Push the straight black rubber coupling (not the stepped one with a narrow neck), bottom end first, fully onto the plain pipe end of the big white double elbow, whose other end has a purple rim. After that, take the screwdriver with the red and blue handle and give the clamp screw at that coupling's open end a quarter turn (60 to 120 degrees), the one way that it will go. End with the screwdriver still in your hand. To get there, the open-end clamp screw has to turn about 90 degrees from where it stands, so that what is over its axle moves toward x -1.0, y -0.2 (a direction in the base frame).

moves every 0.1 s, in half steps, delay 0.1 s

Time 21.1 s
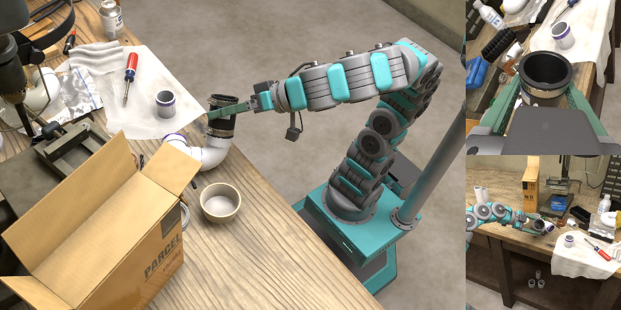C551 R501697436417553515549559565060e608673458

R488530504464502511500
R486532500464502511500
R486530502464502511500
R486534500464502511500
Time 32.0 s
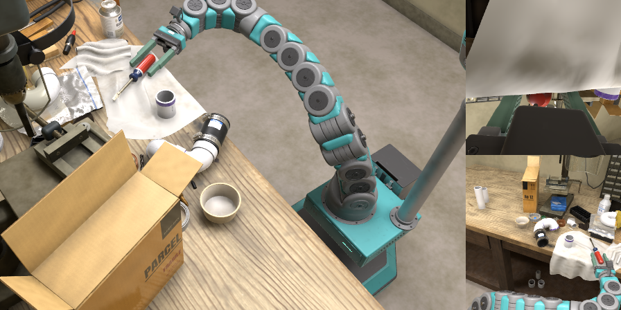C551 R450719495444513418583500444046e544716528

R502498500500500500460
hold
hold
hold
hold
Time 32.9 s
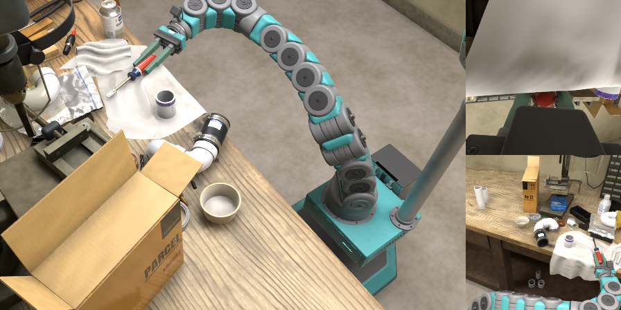C551 R451719496444514418583500444027e544716528

R527440517502500502500
R538426507514502512500
R548422492527502525500
R551430480545502538500
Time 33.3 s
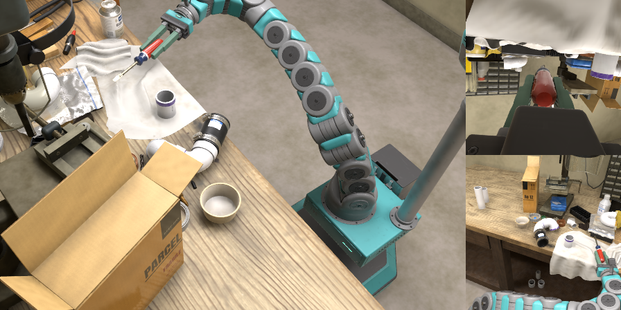C551 R456707499443516419582506443027e548711528

R549442472562502548500
R551452466568500550500
R553456464572498550500
R553462458574494545500
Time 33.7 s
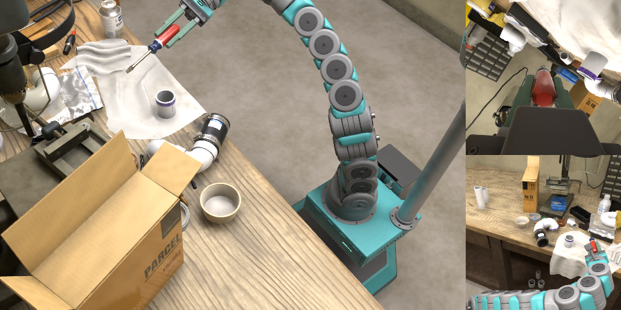C551 R467694494435528429571554456027e565694521

R554466454575490541500
R552472454575488539500
R554474450577486535500
R552474448577482531500
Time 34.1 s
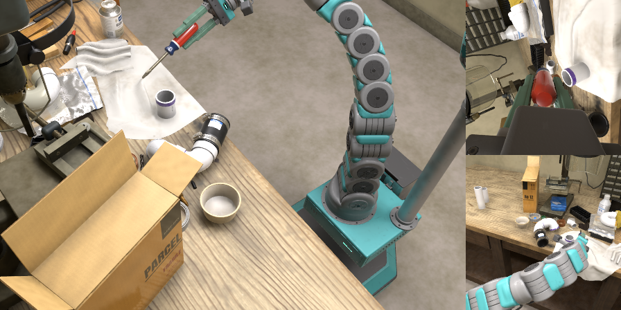C551 R479686484427542446548588503027e584681508

R554478448579480527500
R554482446579478523500
R554484444579476517500
R550486444581472513500
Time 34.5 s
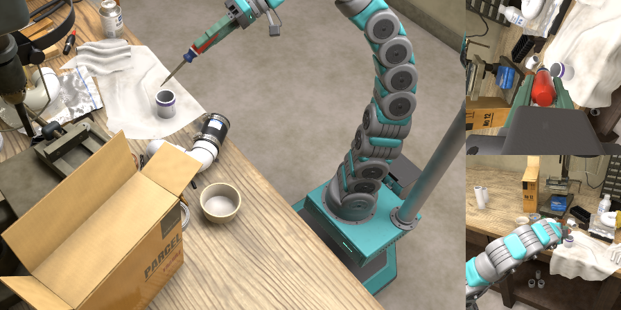C551 R491681472423553465524575561027e598672490

R552486446580470511500
R552488444578470507500
R550492444578468501500
R548496442578466497500
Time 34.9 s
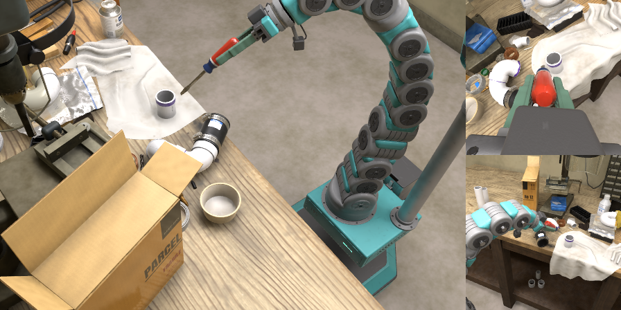C551 R503679460424563485502525597027e607667472

R548496442578464493500
R548500438574466489500
R544506438564470488500
R528510453538480493500
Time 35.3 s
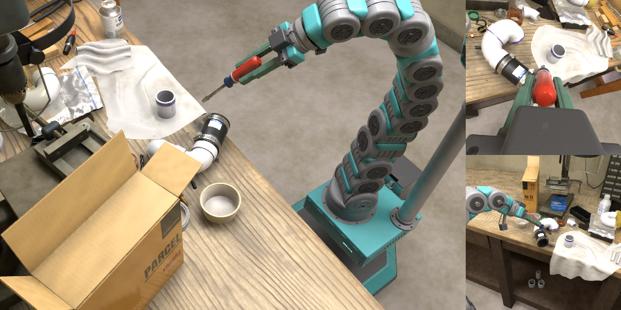C551 R514678446428569506476467591027e610667454

R511516472
R502510490
hold
hold
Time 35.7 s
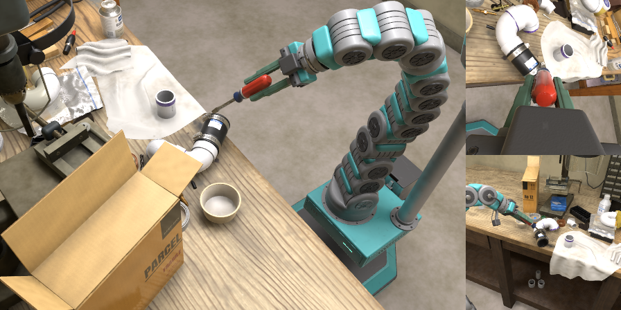C551 R518681439430570511467453582027e612668447

hold
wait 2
R496500504
hold
hold
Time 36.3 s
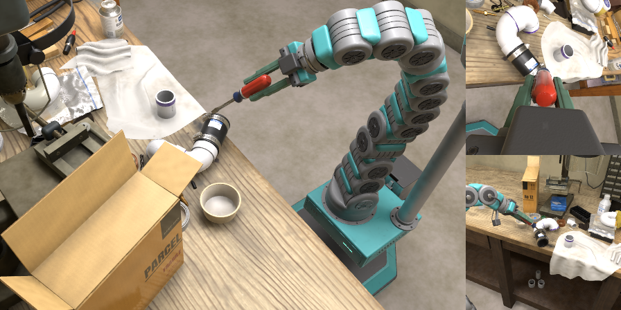C551 R518681439430570511467454582027e612668447

hold
R498502502500502500500
R496506502500504500500
R494506502
hold
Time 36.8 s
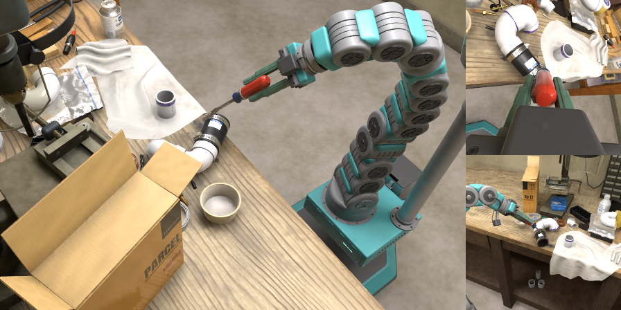C551 R517681439430570512468454583027e612668446

R498500504
hold
hold
hold
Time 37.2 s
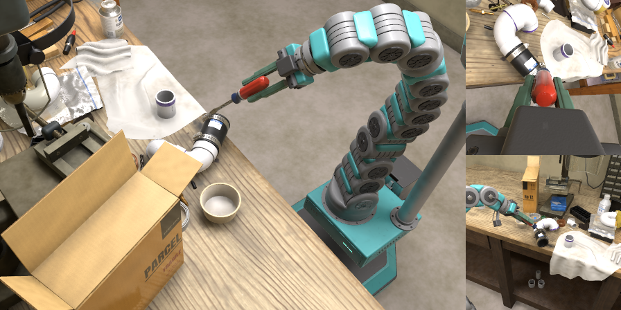C551 R517682439430570512468454583027e612668447

R498500500
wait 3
R498500502
R496502502
R496504502
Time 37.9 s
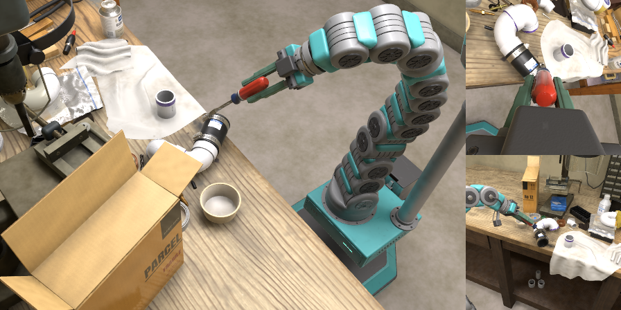C551 R517682439430570512468454583027e611668446

R498506502
R498510502
R498512504
R496512504496506498500
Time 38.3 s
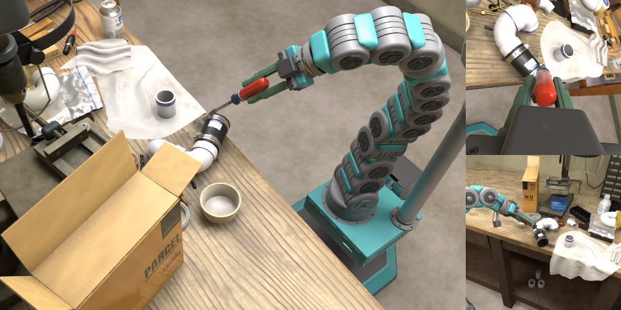C551 R517683439429569512469453583027e612669446

R494512504492510498500e498504486
R494512502488516498500e495504484
R492512502486520500500
R492512502484520501500
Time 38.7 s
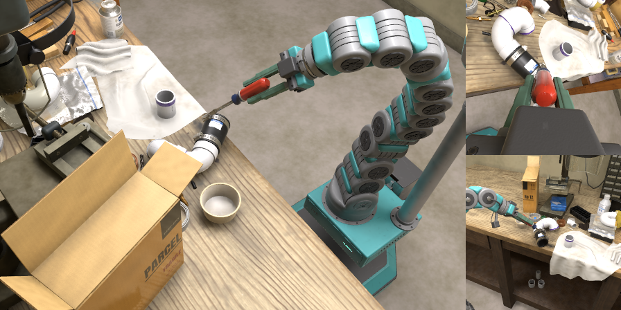C551 R517683439428568514477458588027e614669444

R492512504484520501500
R492512502484520501500
R492512502484522501500
R492512502484522501500
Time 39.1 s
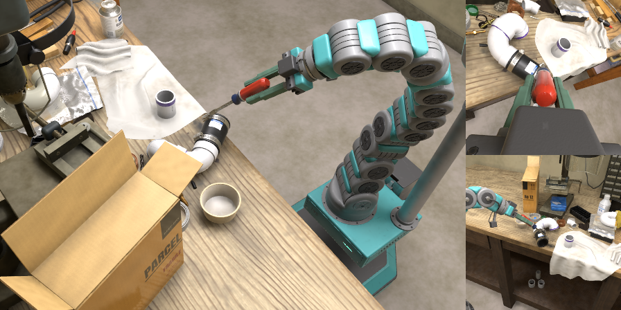C551 R517683439428567516492468595027e614670442

R492512504482520501500
R492512504482520501500
R492512502484522501500
R492512502484522501500
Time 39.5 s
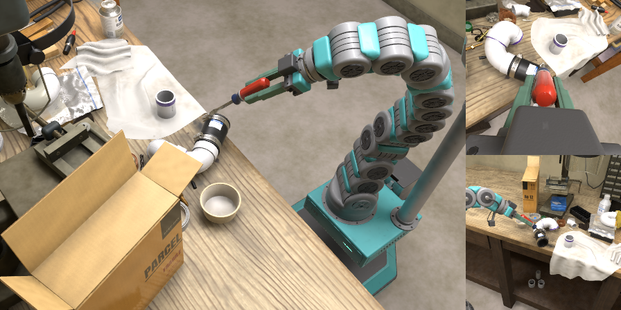C551 R517683439428567518507481598027e614671440

R492512504482520501500
R492512502484520501500
R492512502484522501500
R492512504482522501500
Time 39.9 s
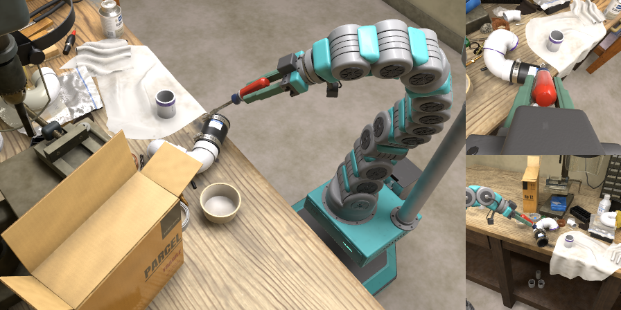C551 R517682439429567521522493597027e613671438

R494512502482520501500
R494512502484520501500
R494512502484520501500
R492512502482522501500
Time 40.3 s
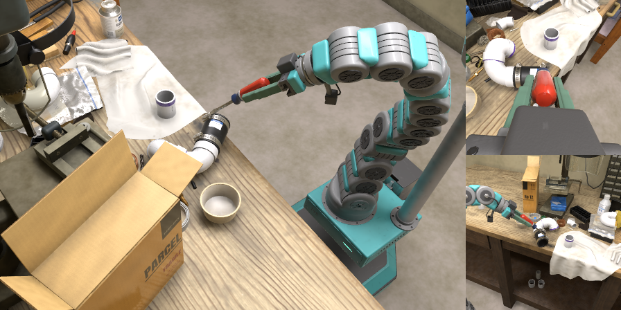C551 R517682439429567524537506593027e612672436

R492512502482522501500
R492512504482520501500
R492512504484520501500
R492512502484520501500
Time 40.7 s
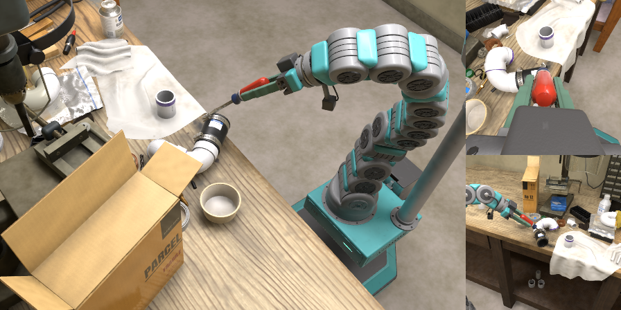C551 R517682439431567526550519585027e611672435

R492512502482520503500
R492512502482522503500
R492512502482520501500
R492512504482520501500
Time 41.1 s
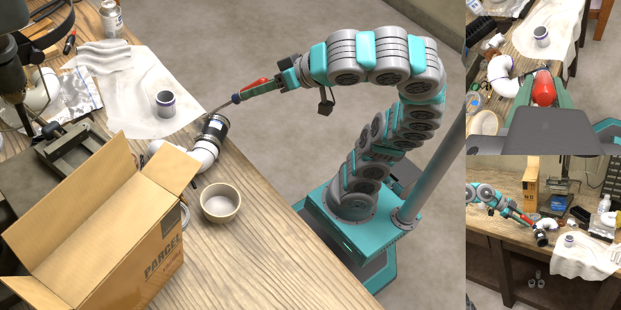C551 R517682439432568528561531573027e609672433

R492512502482520503500
R492512502484520503500
R492510502484520501500
R492510504486516500500
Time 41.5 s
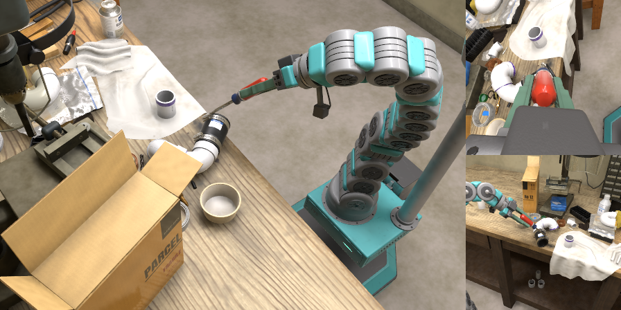C551 R517682439434569530569541559027e607672433

R492512504490512500500
R494510502494508500500
R494506502
R494502502
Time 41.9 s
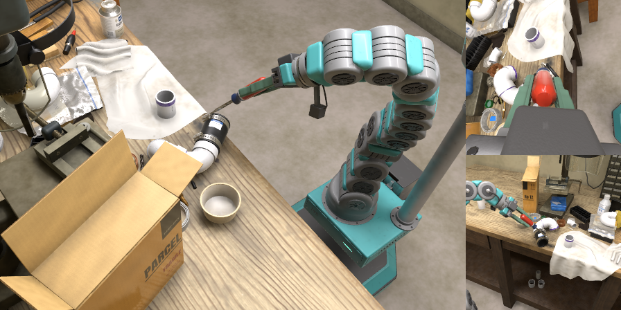C551 R517682439435570530573545551027e605672433

R496496502
R504492500500500504500
R514492498502500508500
R524490495504500510500
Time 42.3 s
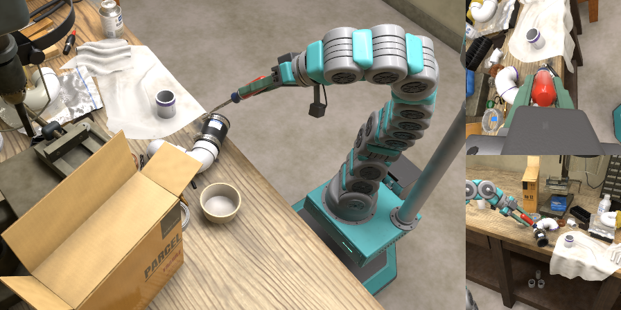C551 R517681439434569530572546551027e605672433

R526488495504500512500
R520492497502500510500
R512494498
R506496500500500502500
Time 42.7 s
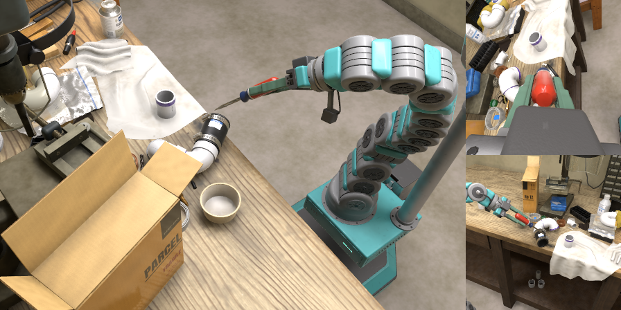C551 R522679437429563532569550553027e614674429

hold
hold
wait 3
Re498496512
hold
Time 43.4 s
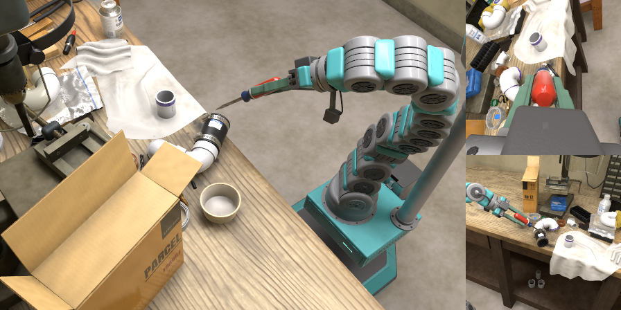C551 R523679437429563532568550553027e615674429

Re500494514
hold
Re498494514
hold
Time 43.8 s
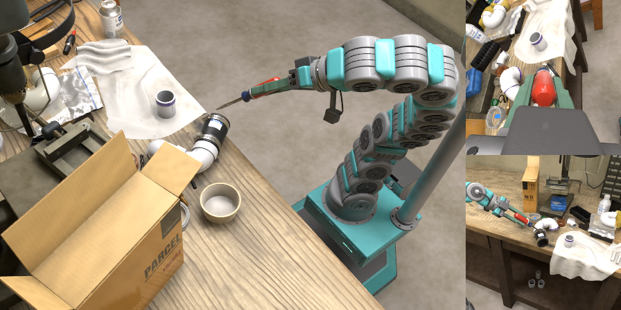C551 R523679437429563532568551553027e615673432

Re496494512
hold
Re498494514
hold
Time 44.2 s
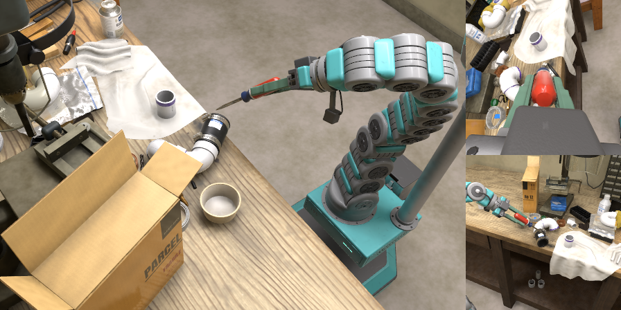C551 R522679437429563532569550553027e615672435

R500498502e496494514
Re496494514
hold
Re496496512
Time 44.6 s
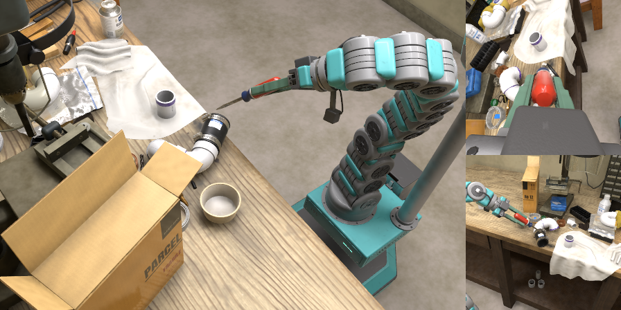C551 R523679437429563532568550553027e614671438

hold
R496498502500498502500e497496518
R484494515502488508500e514494548
R469494525502474514500e527496579
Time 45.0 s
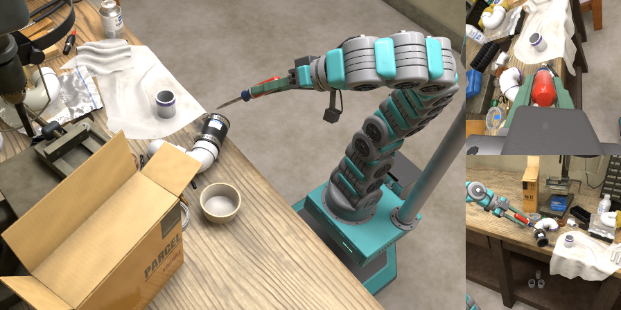C551 R522679437429562532568551553027e614670442

R465502535503468520500e536504605
R465512535503464522500e534514619
R463520535503460524500
R461528537503456524500
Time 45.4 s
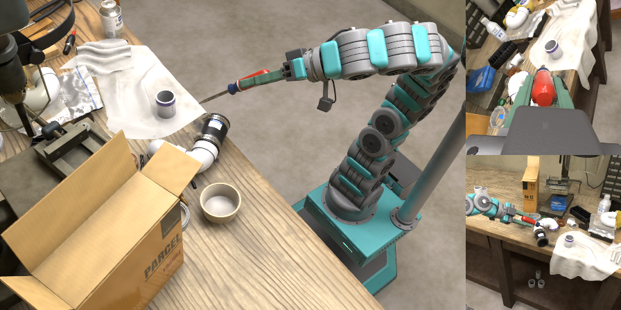C551 R515680444415551516547557567027e620670462

R465530535503456526500
R469530533503458526500
R473532527503460522500
R479530523503466520500e483558599
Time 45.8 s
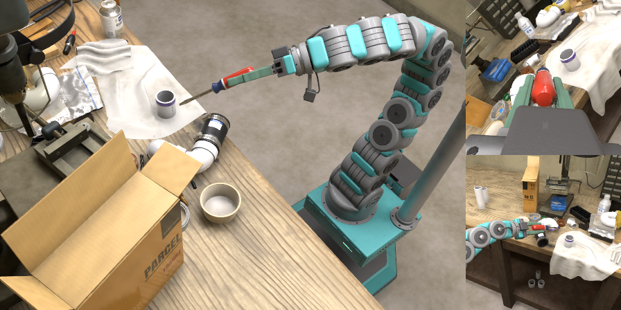C551 R507686451407534488512560579027e622679489

R483528521503470518500e483562583
R485524519503470518500e477568577
R485526517503472516500e467576573
R486526514500476514500e462582567
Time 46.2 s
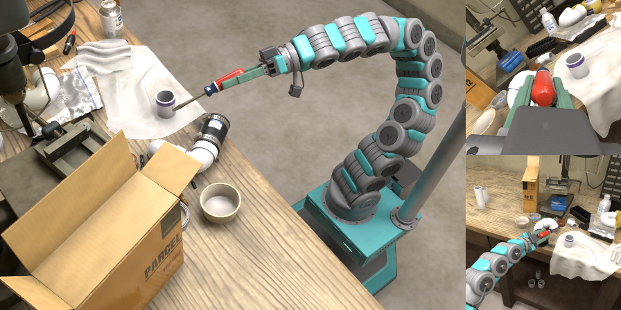C551 R503693455409521465483558580027e618693509

R486528514500476514500e458586559
R490526508502478512500e473562537
R492524506504482510500e492530514
R494520504504484508500e502512504
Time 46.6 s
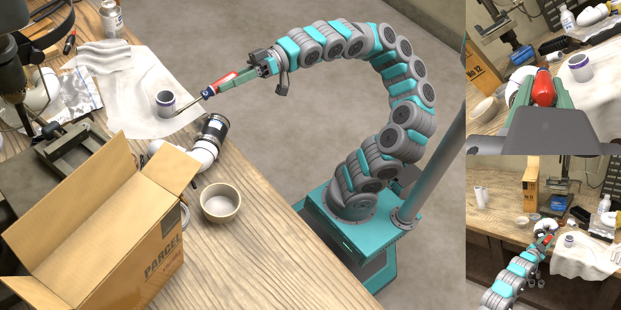C551 R500698458415511448462555575027e610710521

R494518508502484510500e502504502
R492518508500484510500e498502502
R494524506502480512500e490504506
R496532502502476514500e478512513
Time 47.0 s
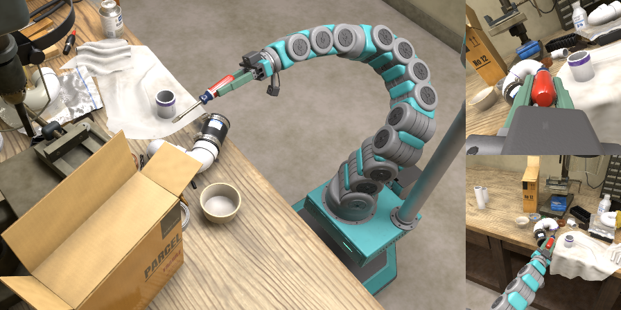C551 R499703460421506438449550570027e610712522

R498534502503472516500e469520521
R500534502502478514500e473518519
R504536498e490514508
R508530490e504506498
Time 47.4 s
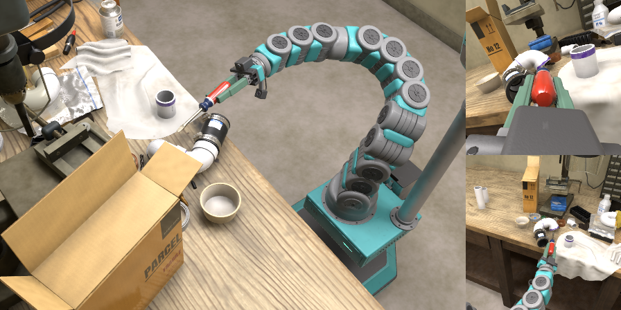C551 R499711461433499426432543560027e605716526

R509516480e508496490
R515504479502502500500e519488483
R522498485500508500500e535486477
R526498485500512500500e545486470
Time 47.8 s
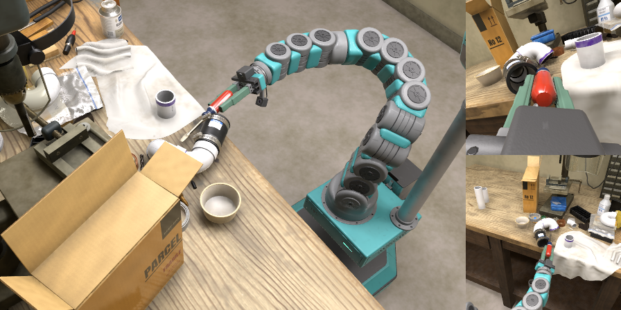C551 R501715458433499426432542560027e607717524

R525500483500512500500e547488466
R521500481500512500500e543488465
R517500475502514500500e539488461
R511500474502512500500e527492467
